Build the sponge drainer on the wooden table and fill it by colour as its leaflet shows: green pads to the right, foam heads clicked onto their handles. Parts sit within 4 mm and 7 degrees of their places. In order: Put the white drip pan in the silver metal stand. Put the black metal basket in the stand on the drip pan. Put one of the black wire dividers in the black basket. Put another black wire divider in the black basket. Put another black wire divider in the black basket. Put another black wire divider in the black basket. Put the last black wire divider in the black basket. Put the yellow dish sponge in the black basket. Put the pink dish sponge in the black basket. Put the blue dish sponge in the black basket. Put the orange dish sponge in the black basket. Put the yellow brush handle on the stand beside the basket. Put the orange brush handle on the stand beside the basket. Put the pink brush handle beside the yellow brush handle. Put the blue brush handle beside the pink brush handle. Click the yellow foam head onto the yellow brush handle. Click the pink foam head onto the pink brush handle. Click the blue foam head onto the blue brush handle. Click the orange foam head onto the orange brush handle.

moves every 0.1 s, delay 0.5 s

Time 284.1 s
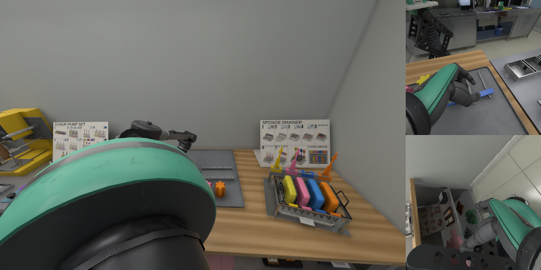C529 R539681185511509599571569486096t515488623i521606624m504606625r487607622l472604602e476591163 L447635387443582503506500600012t515472624i515434626m506457574r491460566l479461560e452557345 E563528

hold
hold
hold
L499501500
L498502499500499500500
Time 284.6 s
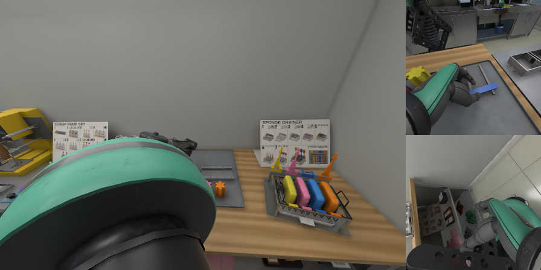C529 R539681185511509599571569486096t515488623i521606624m504606625r487607622l472604602e476591162 L447644387443582503506500600012t515472624i515434626m506457574r491460566l479461560e456564344 E563528

L499505499
L500506500
L500507500
L500507500
L501507500
L501507500
L500507500
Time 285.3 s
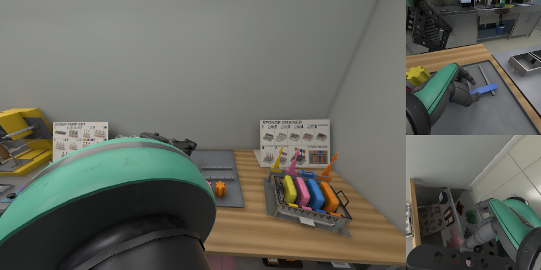C529 R539681185511509599571569486096t515488623i521606624m504606625r487607622l472604602e476591162 L447645387443582503505500600012t515472624i515434626m506457574r491460566l479461560e457566344 E563528

L500507500
L500505500
L500504500
hold
hold
